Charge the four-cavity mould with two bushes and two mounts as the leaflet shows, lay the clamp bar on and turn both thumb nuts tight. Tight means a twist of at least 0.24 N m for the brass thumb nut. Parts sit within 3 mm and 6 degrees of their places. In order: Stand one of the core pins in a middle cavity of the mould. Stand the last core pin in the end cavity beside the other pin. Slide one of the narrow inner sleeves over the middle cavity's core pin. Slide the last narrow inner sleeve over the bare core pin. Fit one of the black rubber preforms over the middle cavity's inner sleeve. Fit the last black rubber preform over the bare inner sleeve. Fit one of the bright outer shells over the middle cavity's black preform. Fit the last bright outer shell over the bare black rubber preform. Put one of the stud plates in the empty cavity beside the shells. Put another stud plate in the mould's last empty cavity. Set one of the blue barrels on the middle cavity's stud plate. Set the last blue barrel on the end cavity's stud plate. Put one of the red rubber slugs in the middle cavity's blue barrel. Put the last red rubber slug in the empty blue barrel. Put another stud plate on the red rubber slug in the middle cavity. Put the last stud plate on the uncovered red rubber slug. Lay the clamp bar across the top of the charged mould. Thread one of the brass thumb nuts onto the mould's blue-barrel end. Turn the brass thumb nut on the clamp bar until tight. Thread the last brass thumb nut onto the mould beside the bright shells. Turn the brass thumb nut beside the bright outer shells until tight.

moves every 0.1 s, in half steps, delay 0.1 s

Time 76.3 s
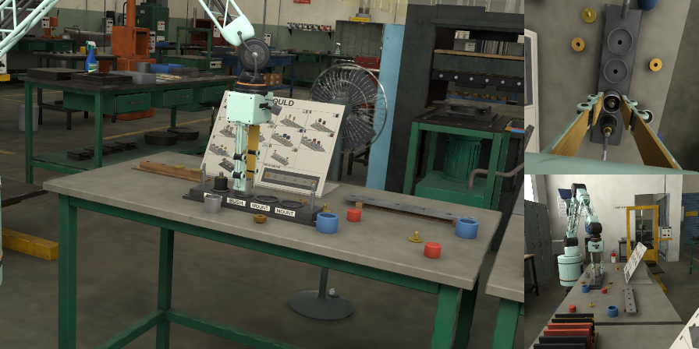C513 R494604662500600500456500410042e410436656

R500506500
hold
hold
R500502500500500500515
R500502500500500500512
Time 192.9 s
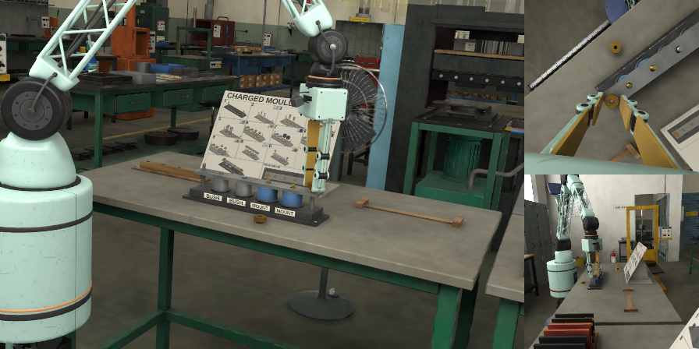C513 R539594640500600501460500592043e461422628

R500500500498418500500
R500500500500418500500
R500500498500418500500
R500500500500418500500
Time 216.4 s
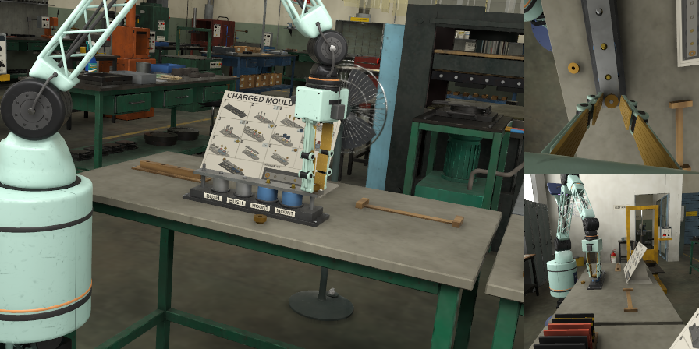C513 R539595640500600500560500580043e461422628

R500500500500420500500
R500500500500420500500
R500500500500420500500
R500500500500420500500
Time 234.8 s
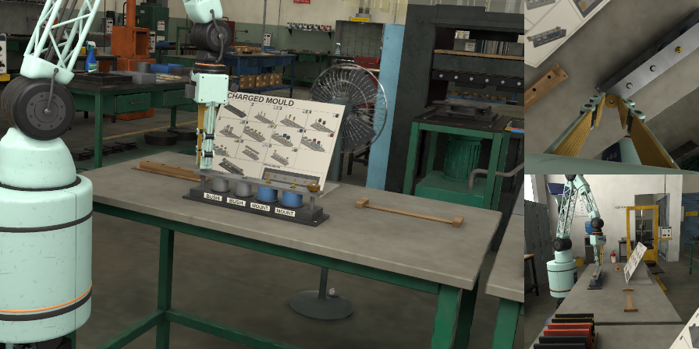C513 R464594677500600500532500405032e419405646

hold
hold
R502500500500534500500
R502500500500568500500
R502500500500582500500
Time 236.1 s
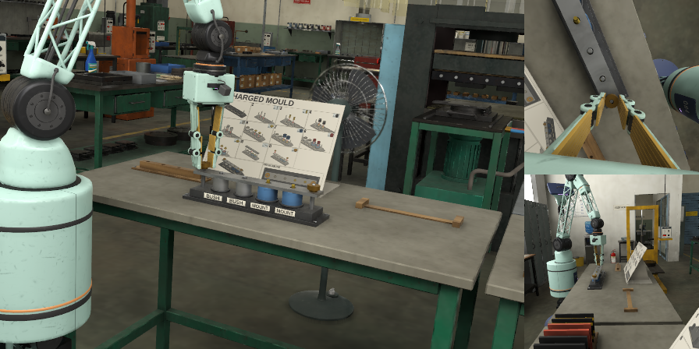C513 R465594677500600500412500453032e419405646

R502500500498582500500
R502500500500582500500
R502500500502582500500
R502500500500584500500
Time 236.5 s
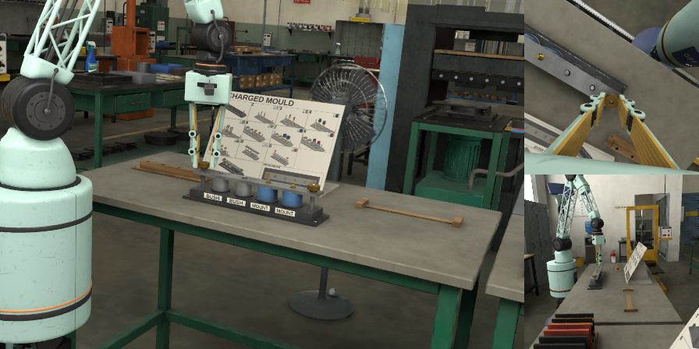C513 R465594676500600501401499512032e420405646

R502498500498584500500
R502498500500584500500
R502498500502584498500
R502500500500584500500
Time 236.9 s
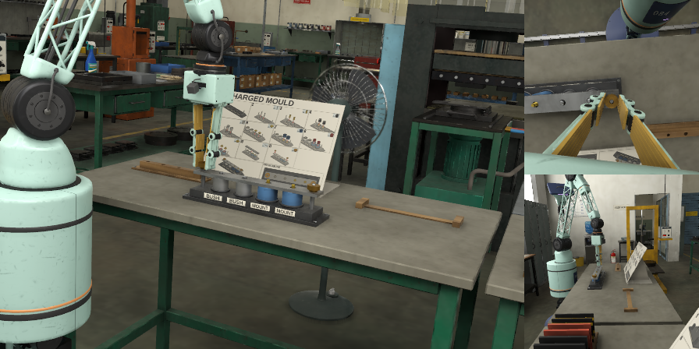C513 R464594676500600500427500568032e420405646

R502500500500582500500
R502500500500582500500
R502500500500584498500
R502500500500584500500
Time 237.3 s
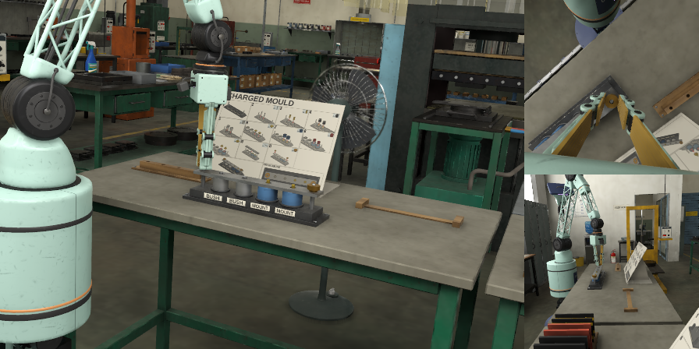C513 R464594677500600500480500598032e420405646

R502500500500582500500
R502498500500582500500
R502498500500584498500
R502498500500584500500
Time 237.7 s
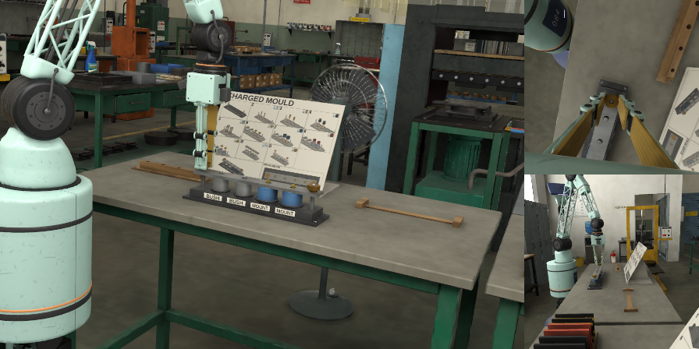C513 R464594677500600500540500592032e420405646

R502498500500584500500
R502498500500582500500
R502498500500582498500
R502498500500582500500
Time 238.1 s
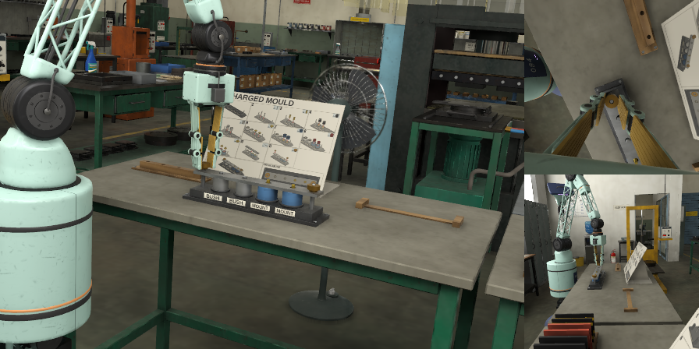C513 R464594677500600500586500551032e420405646

R502498500500584500500
R502498500500584500500
R502498500500582498500
R502500500500572500514
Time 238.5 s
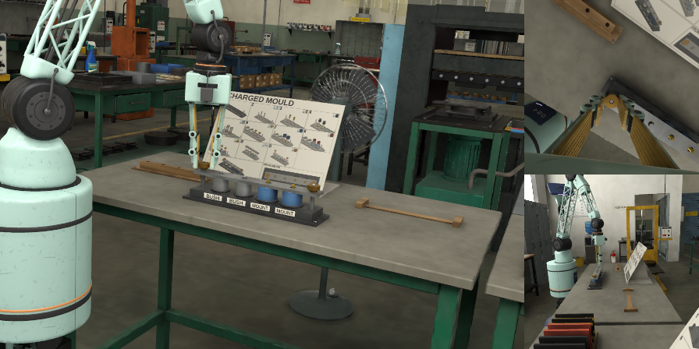C513 R465595677500600500600500492032e420405646

R502500500500542500511
hold
R500500500500500498500
R500500500500490498500
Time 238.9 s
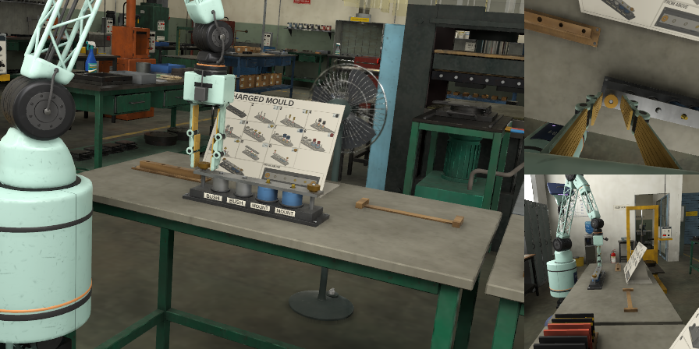C513 R465595677500600500594500466046e420405646

R498498500500458500500
R498500500500430500500
R500500500500418500500
R500500500500418500500
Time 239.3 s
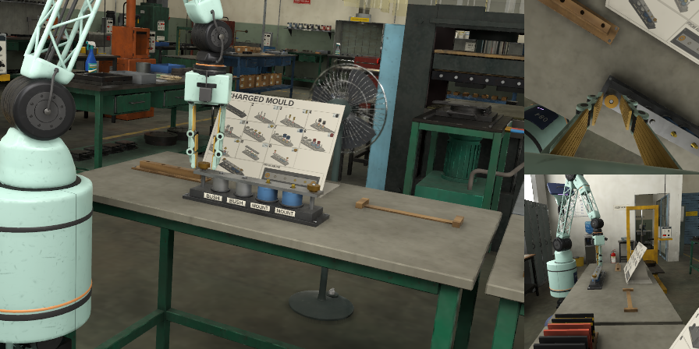C513 R465595677500600500600500501043e420405646

R500500500500418500500
R500500500500418500500
R500500500500418500500
R500500500500418500500
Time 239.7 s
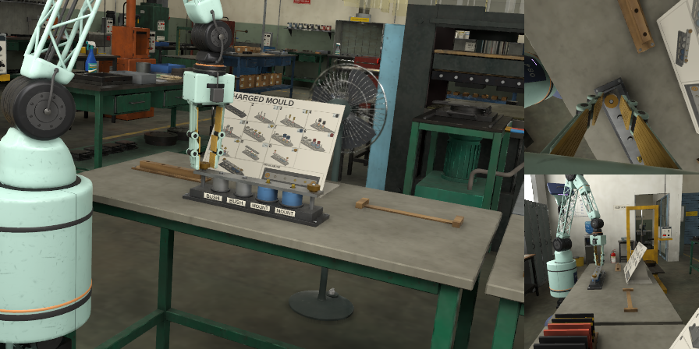C513 R465594677500600500581500559043e420405646

R500500500500418500500
R500500500500418500500
R500500500500418500500
R500500500500418500500
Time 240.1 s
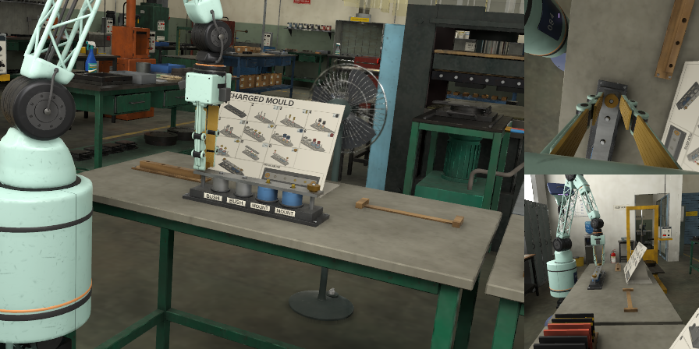C513 R465594677500600500532500595043e420405646

R500500500500418500500
R500500500500416500500
R500500500500418500500
R500500500500418500500
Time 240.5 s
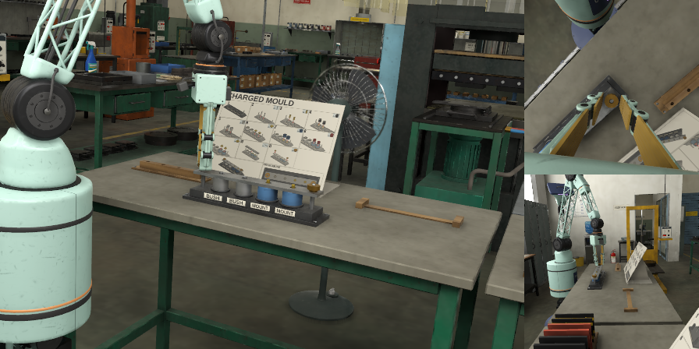C513 R465594677500600500471500596043e420405646

R500500500500418500500
R500500500500418500500
R500500498500418500500
R500500498500416500500
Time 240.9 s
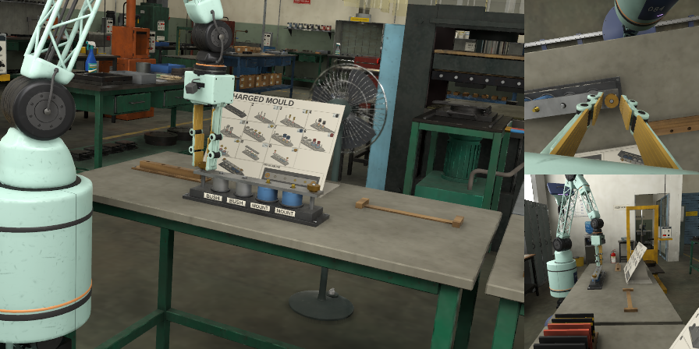C513 R465594677500600500421500562043e420405646

R500500500500416500500
R500500500500418500500
R500500500500418498500
R500500500500418498500
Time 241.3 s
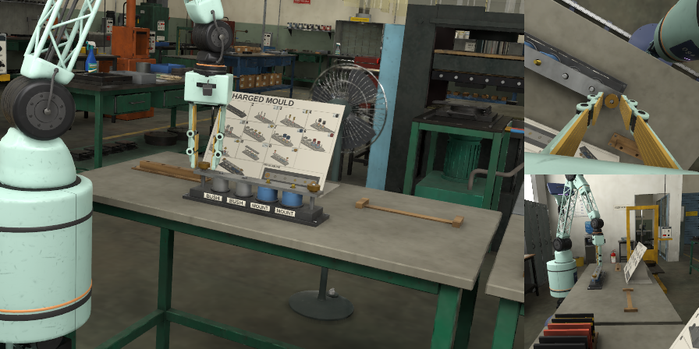C513 R465594676500600500400500504043e420405646

R500500500500418500500
R502500500500418500500
R500500500500418500500
R500500500500418500500
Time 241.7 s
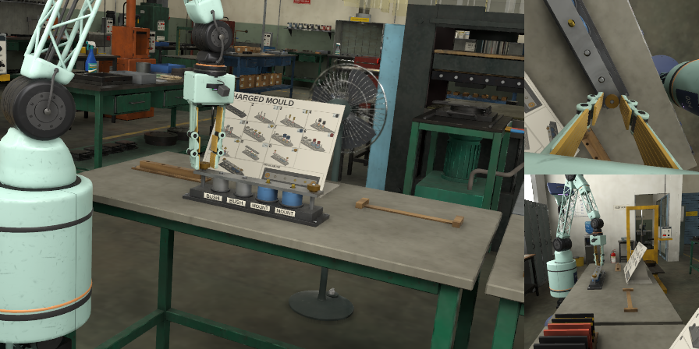C513 R465594677500600500416500445043e420405646

R500500500500418500500
R500500500500418500500
R500500500500418500500
R500500500500430500500
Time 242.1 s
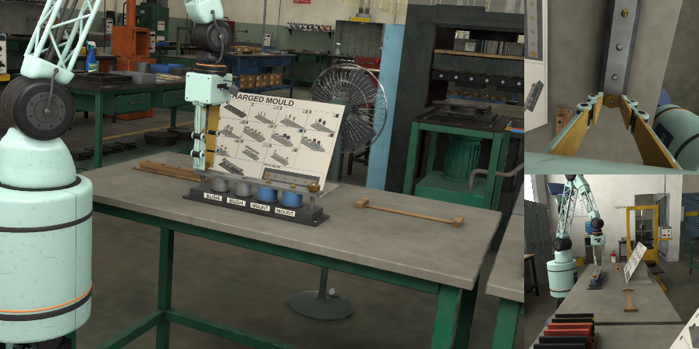C513 R465594677500600500464500407043e420405646

R500500500500462500500
hold
hold
R500500500500502500480
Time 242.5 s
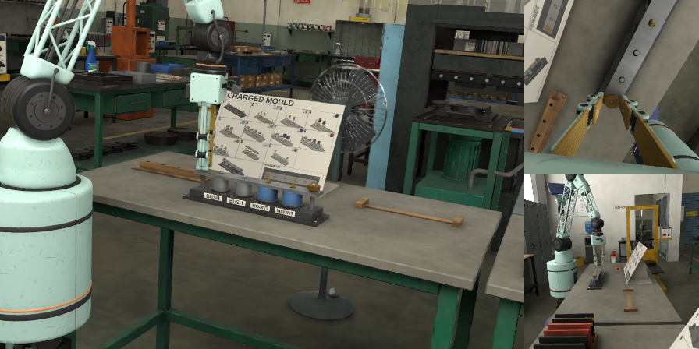C513 R465594677500600500488500401043e420405646

hold
hold
hold
R500500500500502500500
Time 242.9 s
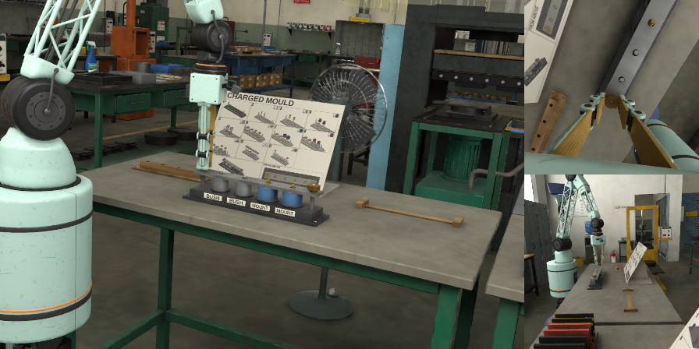C513 R465594677500600500487500401033e420405646

R500500500500528500500
R500500500500560500500
R500500500500578500500
R500500500500584500500
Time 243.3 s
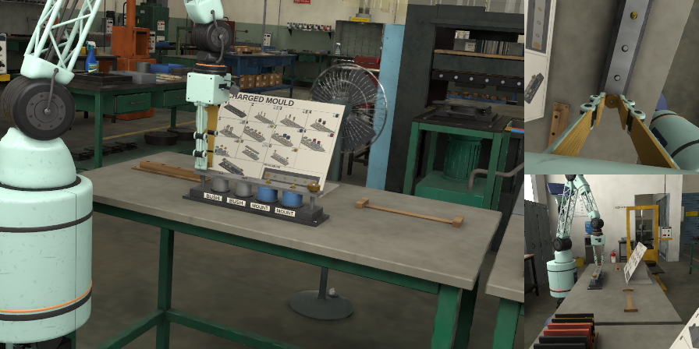C513 R465594676500600500459500409032e420405646

R500500500500584500500
R500500502500582500500
R500500502500582500500
R500500502500582500500
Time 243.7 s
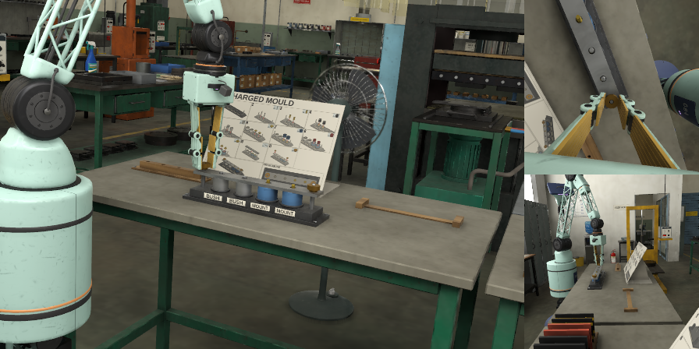C513 R465595676500600500414500449032e420405646

R502500502500584500500
R502500502500584500500
R502500502500582500500
R502500502502582500500
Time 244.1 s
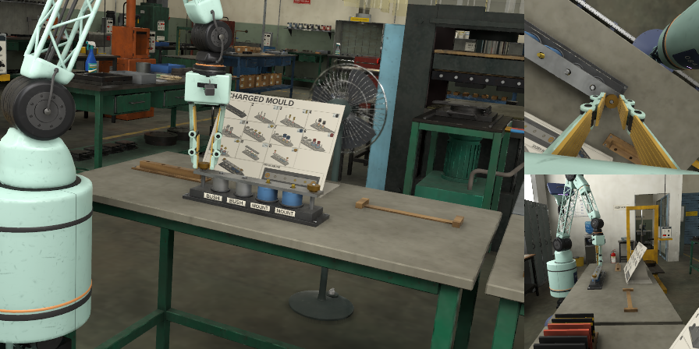C513 R464595676500600499400500509032e420405647

R502500502502582500500
R502500502500582500500
R502500502500582500500
R502500502502584500500
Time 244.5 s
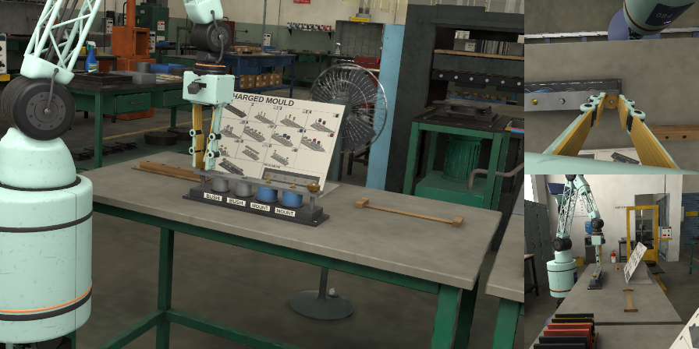C513 R464595676500600499424500565032e420405647

R502500500502582498500
R502500500500582498500
R504500500500582500500
R504500500500584500500
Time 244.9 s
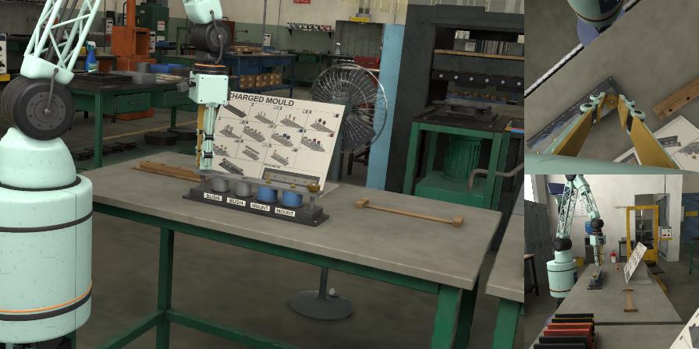C513 R464595676500600500476500597032e420405646

R502500500500584500500
R502500500500582498500
R502500500500582498500
R502500500500582500500
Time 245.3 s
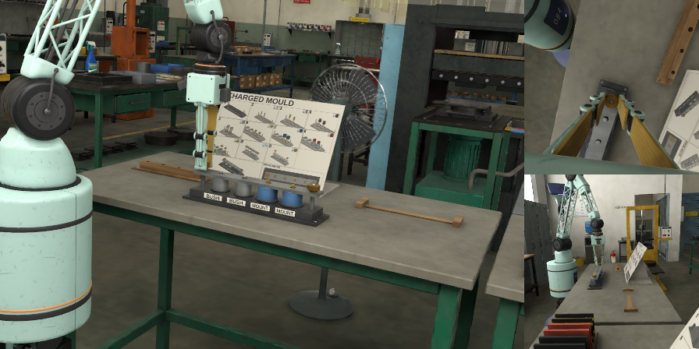C513 R464595677500600500537500593032e420405646

R504500500500582500500
R502500500500582500500
R502500498498582498500
R502500498500582500500
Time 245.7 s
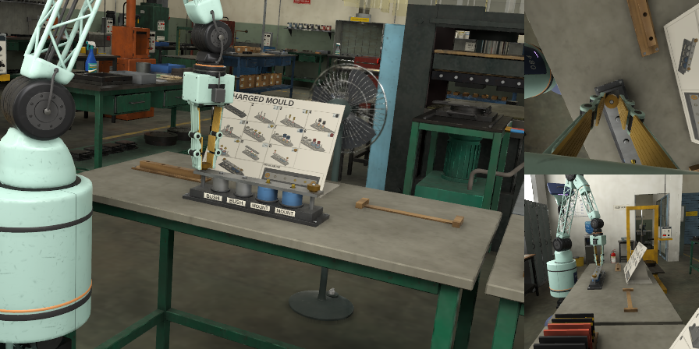C513 R464595677500600500584500554032e420405646

R502500498500582500500
R502500498500584500500
R502500498498584500500
R502500498500578500514
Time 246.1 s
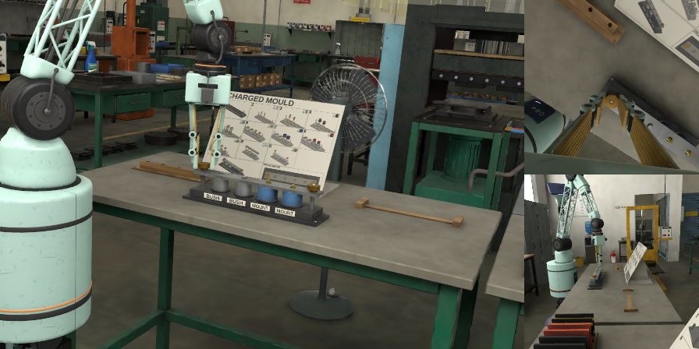C513 R465595677500600500600500495032e420405647

R502500498500550500510
R502500498500520500500
hold
R498500500500494500500
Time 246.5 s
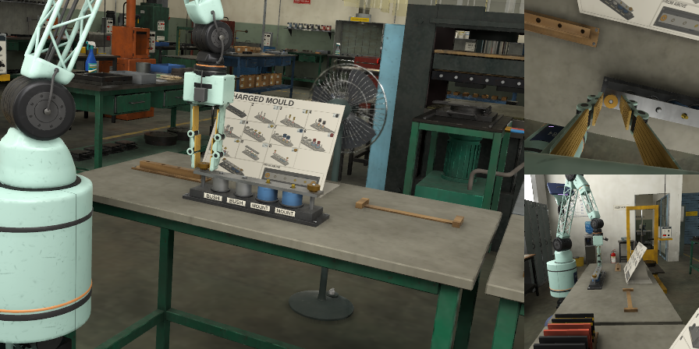C513 R465595676500600500593500464043e420405646

R498500500500468500500
R500500500500436500500
R500500500500420500500
R500500500500416500500
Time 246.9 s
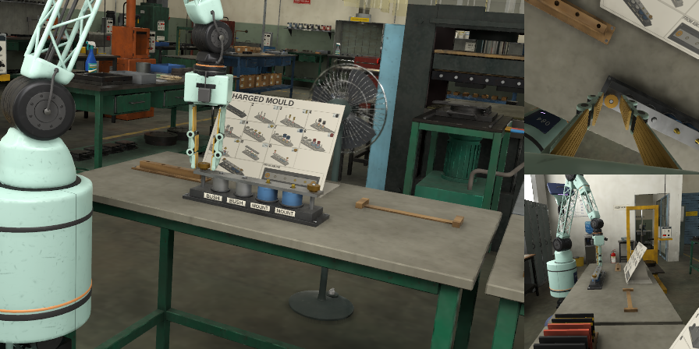C513 R465595676500600500600500495043e420405646

R500500500500416500500
R500500500500418500500
R500500500500418500500
R500500500500418500500
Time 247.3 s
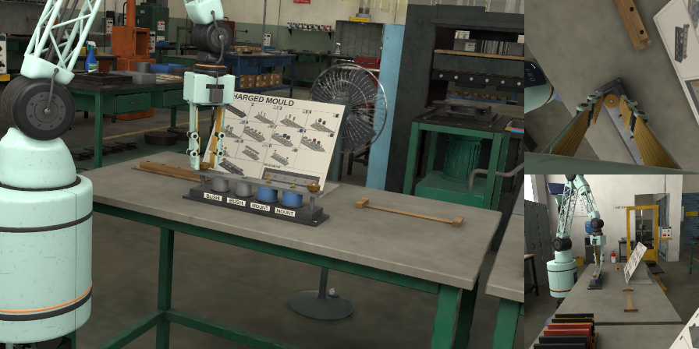C513 R465595676500600500584500554043e420405646

R500500500500418500500
R500500500500418500500
R500500500500418500500
R500500500500418500500
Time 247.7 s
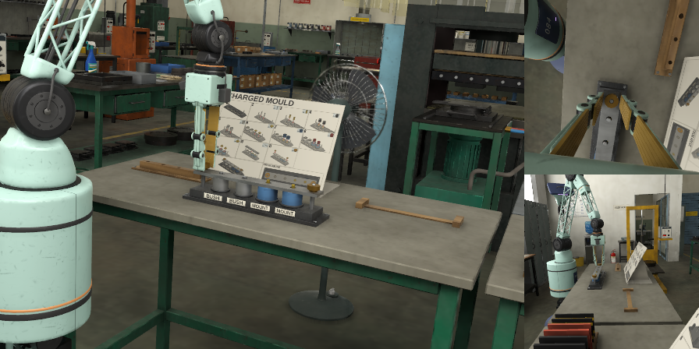C513 R465595676500600500537500593043e420405646

R500500500500418500500
R500500500500418500500
R500500500500416500500
R500500500500416500500
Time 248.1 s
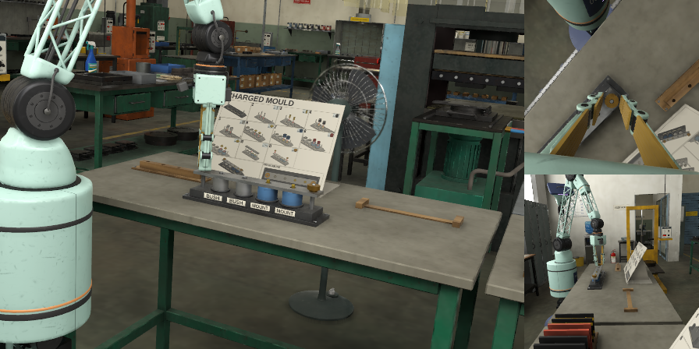C513 R465595677500600500477500597043e420405647

R500500500500418500500
R500500500500418500500
R500500500500418500500
R500500500500418500500
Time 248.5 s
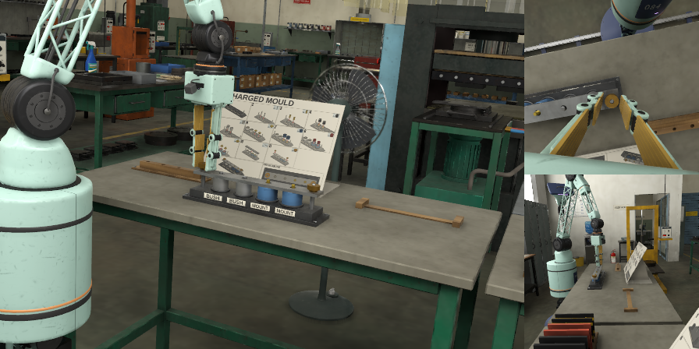C513 R465595677500600500424500565043e420405647

R500500500500418500500
R500500500500418500500
R500500500500418500500
R500500500500418500500
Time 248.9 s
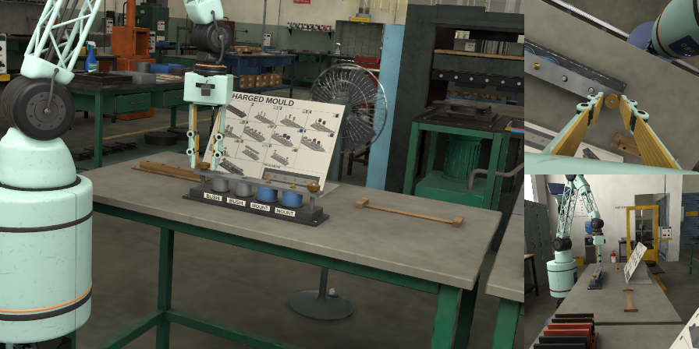C513 R465595677500600500400500509043e420405647

R500500500500418500500
R500500500500418500500
R500500500500418500500
R500500500500418500500
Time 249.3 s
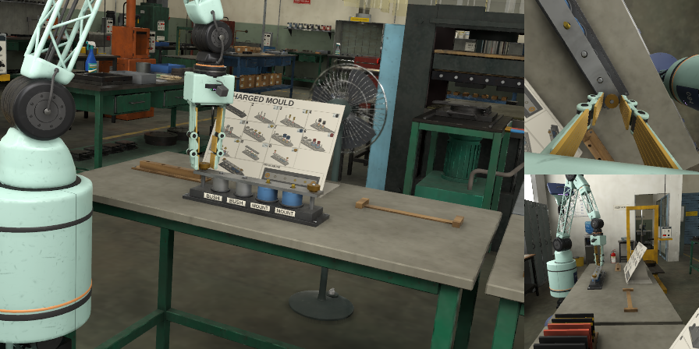C513 R465595677500600500413500450043e420405647

R500500500500418500500
R500500500500418500500
R500500500500418500500
R500500500500422500500
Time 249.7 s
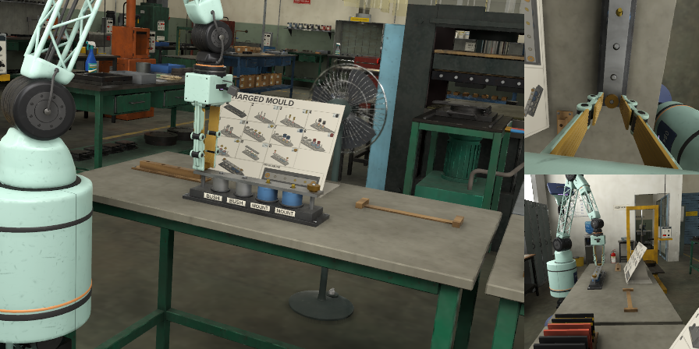C513 R465595677500600500458500409043e420405647

R500500500500452500500
R500500500500484500500
hold
hold
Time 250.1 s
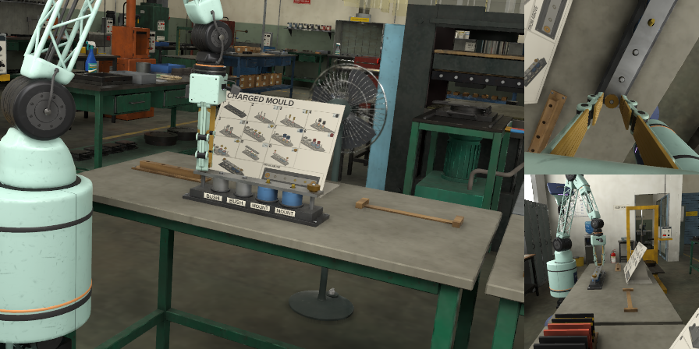C513 R465595677500600500486500401043e420405647

R500500500500500500480
hold
hold
hold
hold
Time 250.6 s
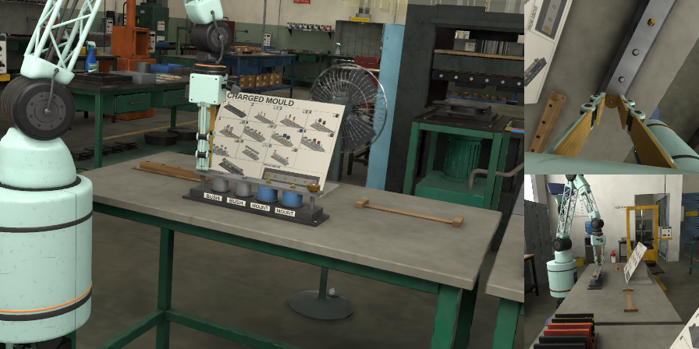C513 R465595677500600500487500401032e420405647

hold
R500500500500506500500
R500500500500536500500
R500500500500566500500
